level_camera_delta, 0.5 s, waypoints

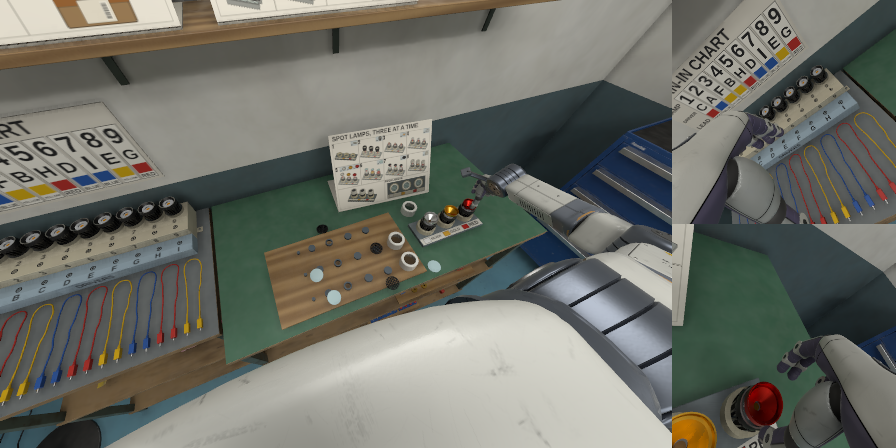R 516 627 556, 5 100 3, 48 -5 88, 60, tips 15 9 124, 24 84 125, 6 84 125, -10 40 63, -22 40 57. L -571 345 89, 0 100 0, 37 0 -93, 96, tips 15 12 123, 21 -106 124, 4 -106 125, -13 -107 122, -28 -104 102. Base. Head -22 55. Camera 746, 0 82 57, 100 0 0

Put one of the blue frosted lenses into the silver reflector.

R500491500500500500500t500500500i500500500m500499500r500500501l500500502 L500500500 B500500500 E500500
